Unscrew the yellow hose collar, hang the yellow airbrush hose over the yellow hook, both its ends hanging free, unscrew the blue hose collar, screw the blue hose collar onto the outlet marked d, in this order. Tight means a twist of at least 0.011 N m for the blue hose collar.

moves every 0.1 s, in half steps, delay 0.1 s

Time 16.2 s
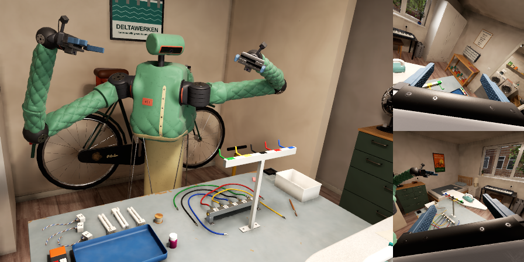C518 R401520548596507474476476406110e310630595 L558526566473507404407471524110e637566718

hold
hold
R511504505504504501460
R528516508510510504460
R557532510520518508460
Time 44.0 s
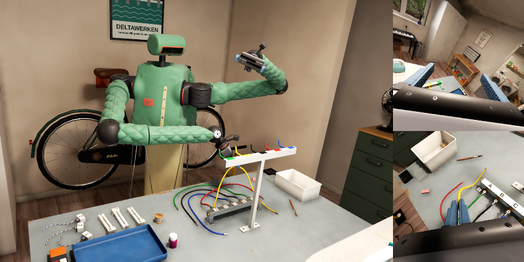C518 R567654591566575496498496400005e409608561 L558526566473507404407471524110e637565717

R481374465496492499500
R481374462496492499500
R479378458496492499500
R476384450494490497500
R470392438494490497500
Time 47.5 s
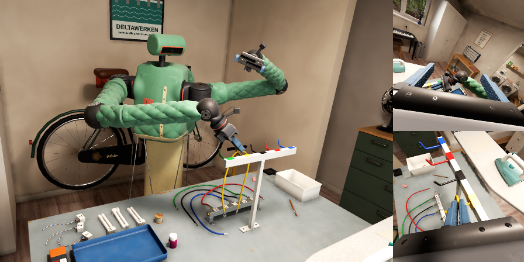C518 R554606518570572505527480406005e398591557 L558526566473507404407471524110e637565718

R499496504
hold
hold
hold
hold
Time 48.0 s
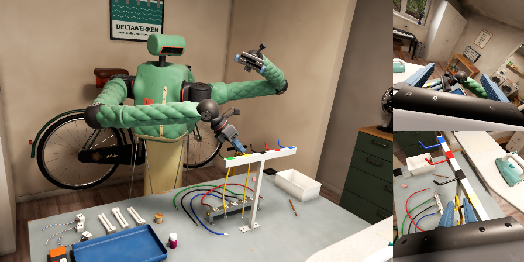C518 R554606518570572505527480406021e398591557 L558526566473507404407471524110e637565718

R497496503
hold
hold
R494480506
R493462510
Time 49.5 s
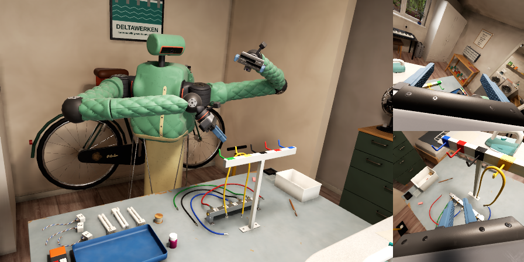C518 R540610551572568486479502402021e375589558 L558526566473507404407471524110e637565718

R506624514524554492500
R506624514525554491500
R507620513525552491500
R507624513525550491504e540630536
R510624510525546488500e533632546
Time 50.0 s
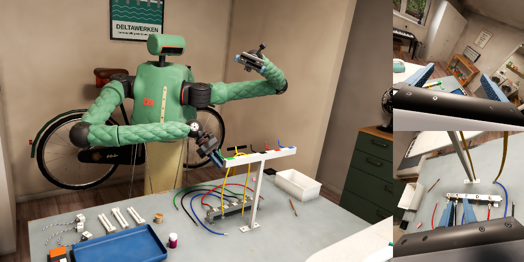C518 R542644555566568468437526426021e380620563 L558526566472507404407471524110e637565717

R514626505528540482500e525638557
R523622500529526473500e510638568
R527602492528512463496e497622569
R528582491525506463500e497600564
R529558490519502469500
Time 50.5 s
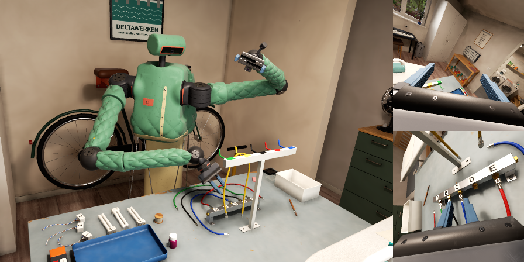C518 R547676555570563466429556458025e383655578 L558526566473507404407471524110e637565717

R532536489514500471500
R534524491514500474500
R527512492511500480500
R515504495505500489500
R507500498501500493500
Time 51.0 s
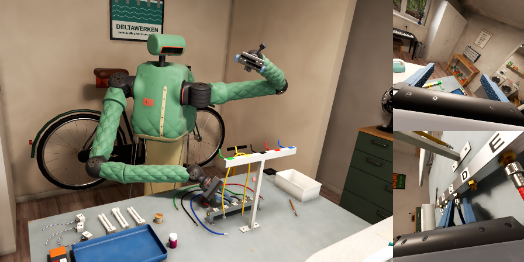C518 R556687552583549474444577468021e386669588 L558526566473507404407471524110e637565717

hold
hold
hold
hold
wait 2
R500496503
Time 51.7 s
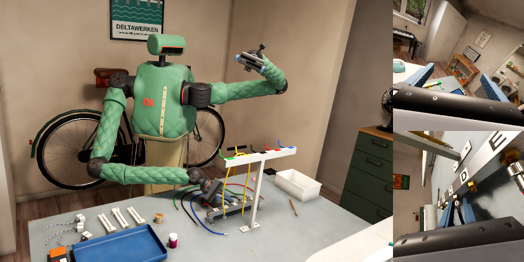C518 R557688552584547474447579469021e387671590 L558526566473507404407471524110e637565717

hold
hold
R499498501
hold
R500498503500500500486
R500496503500498500500
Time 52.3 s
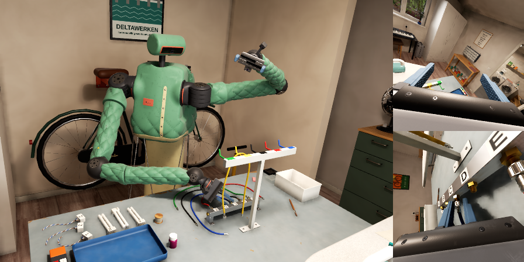C518 R557688552585547474447579469021e387671590 L558526566473507404407471524110e637565717

R499496501497498506500e510480481
R497498500490500516500e518470476
R497500500481500534500
R497500500467500554500
R496502499459500569495e578402433
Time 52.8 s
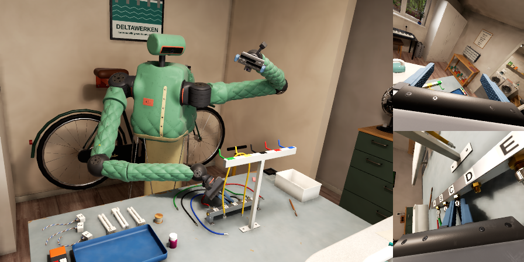C518 R557688552575559470434564461012e389665585 L558526566473507404407471524110e637565717

R496502499456500574500
R496500499458498573500
R496500499462498566500
R496498499471498550500 L496496504
R496498499481498531500
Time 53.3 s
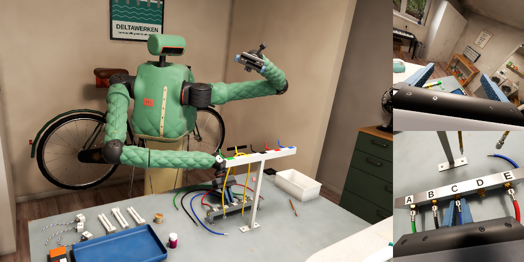C518 R556688551529577443414496450012e412639571 L558526566472507404408471524110e637565717

R496498499489498517510
R496498499495500509500 L494496503
R497498500501500496500
R500498503514500477500
R501498504529500450500e431562514
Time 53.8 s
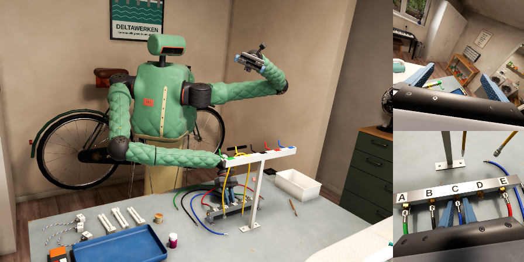C518 R556689551524576439415487450022e419633570 L558526566473507404407471524110e637565717

R504498507545500424500
R503496506552500411500
R501494504551500410500e401630574
R501494504542500424500
R501492504529500447500
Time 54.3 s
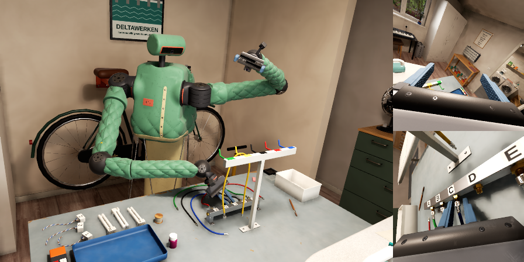C518 R557688551573561469432562461022e393659581 L557526566473507404407471524110e637565717

R503494503516500469486 L503498503
R501496501507500484500
R500498503499498499500 L497496503
R497498503490498513500e515476481
R496500501479500533500
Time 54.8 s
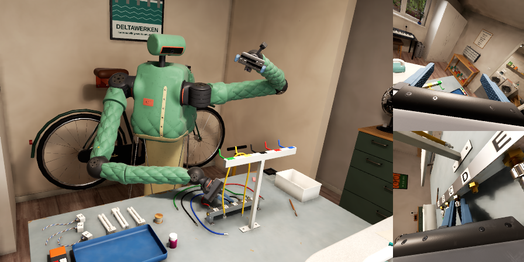C518 R557688552583549475445577468012e387669588 L558526566472507404408471524110e637565717

R496502501467500554495e555426445
R494502500459500569500
R494502500455498576500e596384434
R494500500458498573500
R494500500464498563500
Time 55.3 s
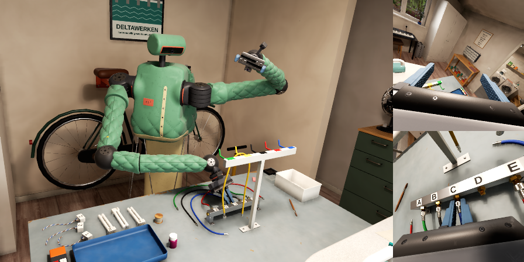C518 R557688551547575453416522451012e402648575 L558526566473507404407471524110e637565717

R493498502471500550500
R492498506481500534500
R492498506490500519500 L494496503
hold
hold
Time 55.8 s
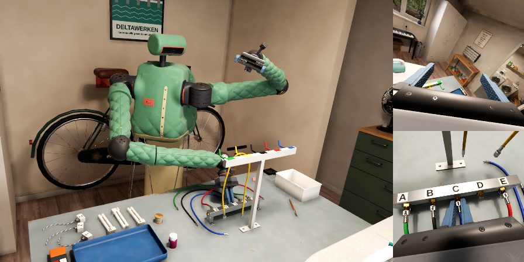C518 R556688551521575438415483450012e419633570 L558526566472507404408471524110e637565717

hold
R493498507
R493498507500500503510
R496498504
R496498504506500494500
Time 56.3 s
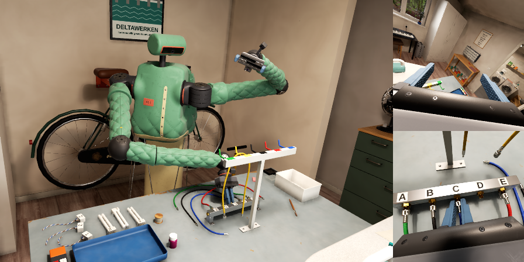C518 R556688551521575437415482450012e419632570 L558526566473507404407471524110e637565717

R497498503515500476500
R501498501529500450500
R504500504544500426500e400604534
R504498504552500411500
R504494504552500408500
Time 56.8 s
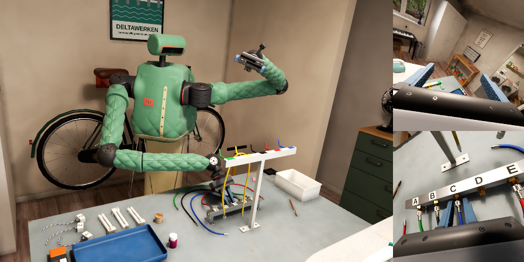C518 R556689551552574456418530452022e404645573 L558526566473507404407471524110e637565717

R504492504544500423500e431602569
R501492504529500447500
R501494504516500469486
R501498501507500484500 L500498503
R499498501499498499500
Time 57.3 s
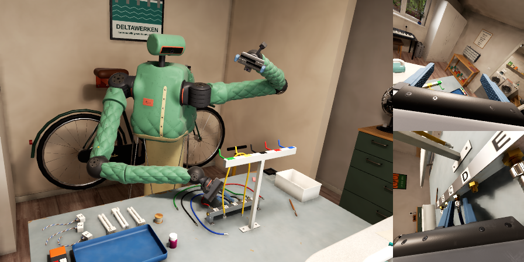C518 R557688552584548475446578469014e387669588 L558526566473507404407471524110e637565718

R497498500492500514500
R497500500481500534500
R496500499467500554495e554424444
R496502499459500569500
R496500499455498576500e599384434
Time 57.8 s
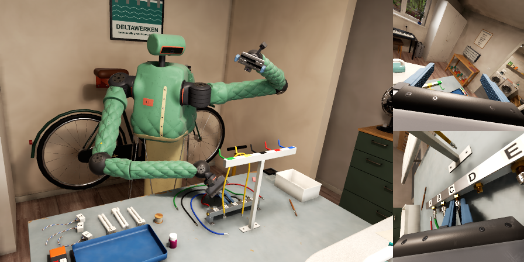C518 R557688552567566465426552457012e392661582 L558526566473507404407471524110e637565717

R494500497456498572500
R494498497460498564500
R494498497470498552500
R496498499481500534500
R496498499488500519510
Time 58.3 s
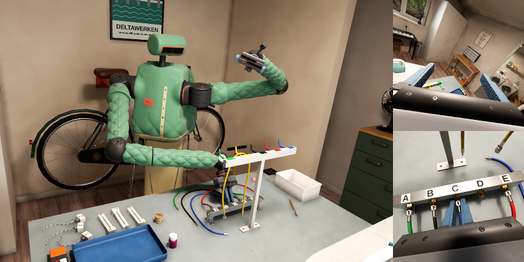C518 R556688551525576440414489450012e415636570 L558526566473507404408471524110e637565717

R496498499495500509500 L494496503
R497498500503500494500 L494496503
R500496503514500477500
R501498504529500450500
R504498507545500424500e395604535
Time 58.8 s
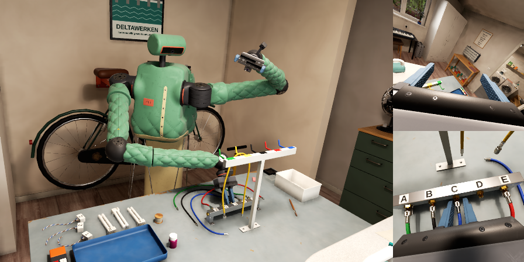C518 R556688551530577443414496450022e416635570 L558526566472507404407471524110e637565717

R503496506552498411500e388624556
R503492506551500410500
R501494504542500424500e433604569
R501494504530500446500 L501498504
R503494503516500469486
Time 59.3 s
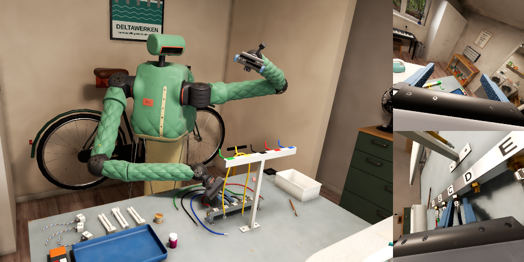C518 R557688551579554473439571465022e390664584 L557526566473507404407471524110e637565717

R500498503507500484500
R500498503499500499500
R497498500489500514500e515476481
R496500501479500533500 Le503506491
R496500501469500553495
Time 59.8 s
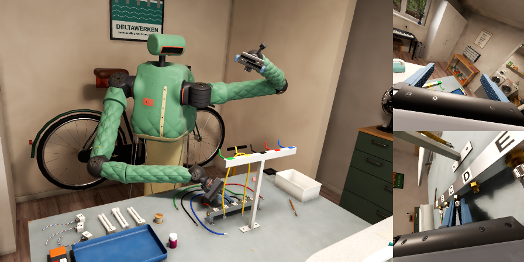C518 R557688552580553473440572465012e388668587 L558526566473507404407471524110e637565718

R494502500459500569500e577400435 L497496503
R494502500456498577500
R494500500459498572500
R493500499463498564500
R493498502471498550500
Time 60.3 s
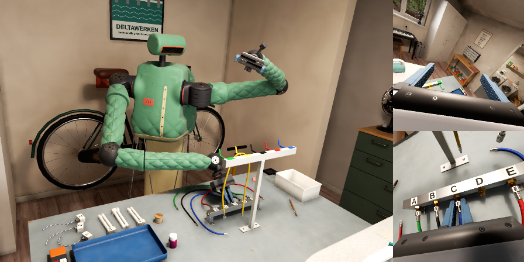C518 R556688551538576448414508450012e407643573 L558526566472507404408471524110e637565717

R493498504481498534500
R492498506489500517500
R492498506496500507500
L494496503
hold
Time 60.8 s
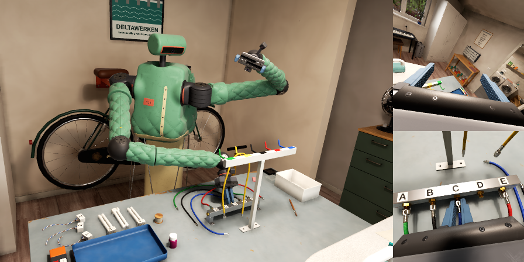C518 R556688551522575438415483450012e419633570 L558526566473507404407471524110e637565716

hold
R496498504500500503510
R497498503501500501500
R497498503510502487500 L497496503
R499498504522500466500
R501500504537500438500e414582523
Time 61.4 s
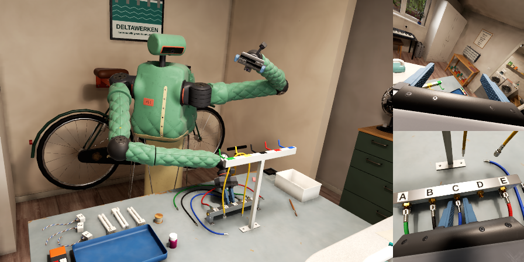C518 R556688551524576439414487450022e417634570 L558526566472507404408471524110e637565716

R504496504551500416500
R504494504552500408500 L494496503
R504494504548500413500e414622575
R504494504535500434500 L499496504
R501492501523500456486
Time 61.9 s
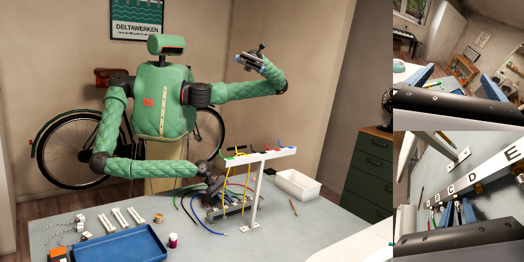C518 R557688552573561469432562461022e391662583 L557526566473507404407471524110e637566717

R501494504512500476500 L501498504
hold
R499498501496498507500
R497498500486498523500
R497500500473500546500e543440452
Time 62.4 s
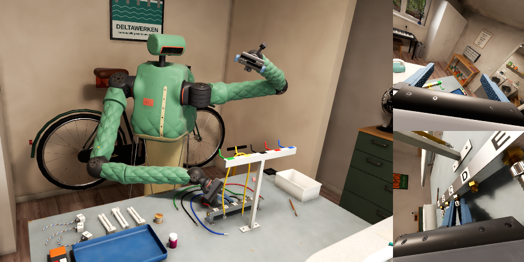C518 R557688552583549475445577468012e387669588 L558526566472507404408471524110e637566717

R496502499462500563495
R496502499456500572500e588392435 L497496503
R493500499456498574500
R493500499459498569500
R494498500466498556500
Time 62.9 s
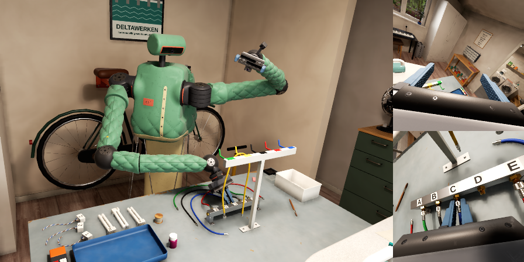C518 R556688551546575453416522451012e404645573 L558526566473507404407471524110e637565717

R493498502475500543500
R493498504485500527500 L494496503
R492498506
R492498506499500504500 L494496503
hold
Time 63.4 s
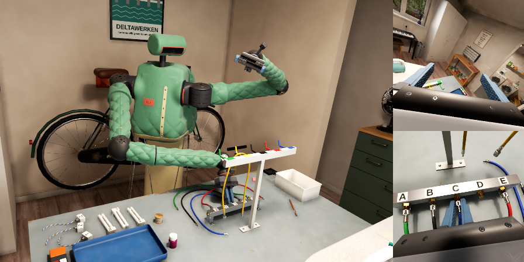C518 R556688551522575438415483450012e419633570 L558526566472507404408471524110e637565716

hold
R496498504500500503510
R496498501501500501500
R497498503508500486500 L497496503
R501498501521500464500
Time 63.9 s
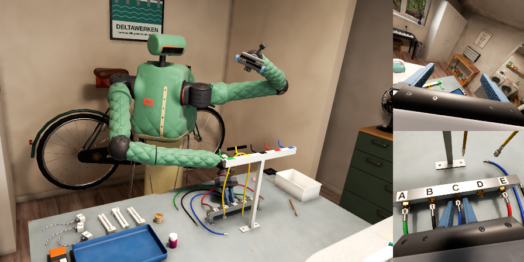C518 R555689551521576438415483450022e419632570 L557526566472507404407471524110e637565716

R503498503538500437500
R504496504549500417500e392616546
R503496503553500410500
R504492504548500416500e418618574 L496496504
R501494504535500434500e446588562
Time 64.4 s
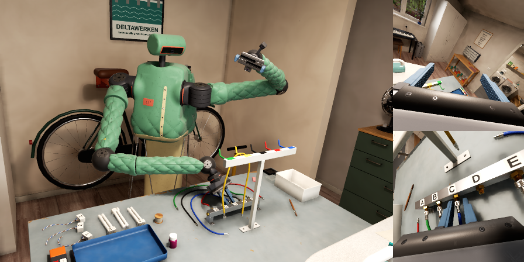C518 R557688551564568464424548456022e396656578 L558526566473507404407471524110e637565717

R501492504520500459486
R503496503511500477500
L500498503
R499498501495500509500
R497498500485500524500e525464471
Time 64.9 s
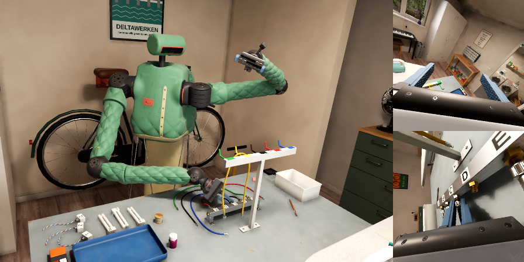C518 R557688552584548475446578468012e387669588 L558526566472507404408471524110e637565717

R496500501471500547500
R494502500459500569495e575400431 L496496501
R494502500452500582500
R493500499451498583500
R493500499455498579500
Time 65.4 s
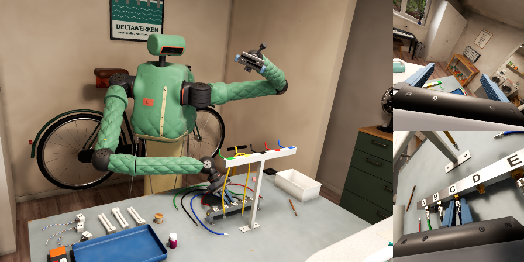C518 R557688551554572457418533453012e401650575 L558526566473507404407471524110e637565717

R493498499462498566500
R493498502474498544500
R492496506484500529500
R492498506493500513500
R494498503499500504500
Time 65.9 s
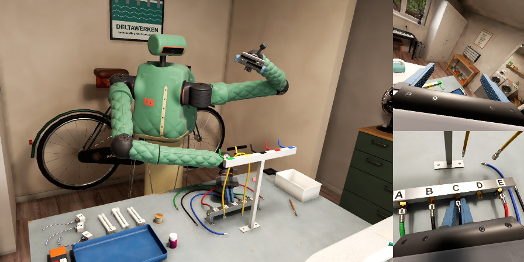C518 R555688551515574434417473451012e423630570 L558526566472507404408471524110e637565716

L496496504
R499496501
R497496503
R492496509499500501500
R480496512497500503500 L497496503
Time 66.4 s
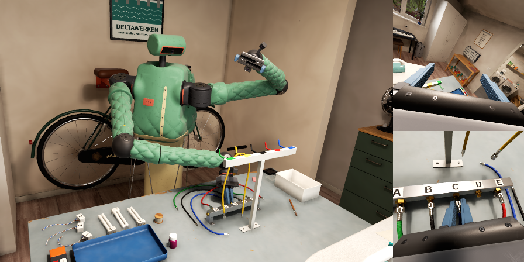C518 R555689552513574434417471452012e424629570 L558526566473507404407471524110e637565717

R463496498496500504500e486488492
R450496480497500506500
R451496473499500504500
R460496475497500503500
R480496481497500503500
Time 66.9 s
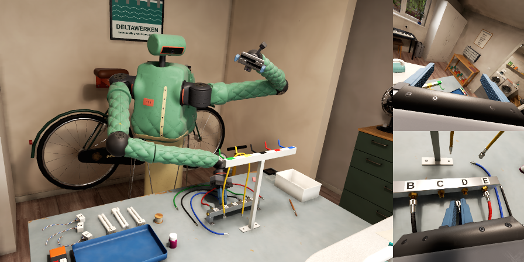C518 R545688549510573432419467452012e416627567 L558526566473507404407471524110e637565716

R495496485499500504500
R504496490
R504496493
R503496494
R501496496
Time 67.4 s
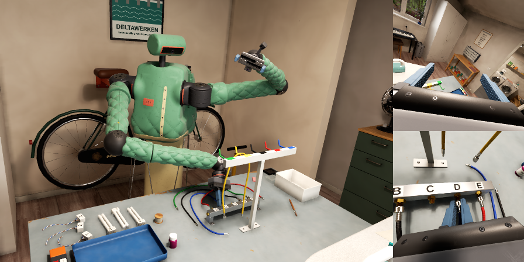C518 R544688544508572431419464453012e416625566 L558526566473507404408471524110e637565717

hold
R501496499
hold
hold
R501496499501500493500
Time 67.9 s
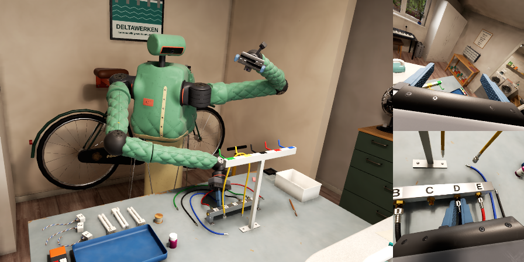C518 R544688544508572431419464453012e416625566 L558526566473507404407471524110e637565717

R501496499505500486500
R503496500515500473500
R503498500522500460500
R503498500530500446500
R504498501535500434500
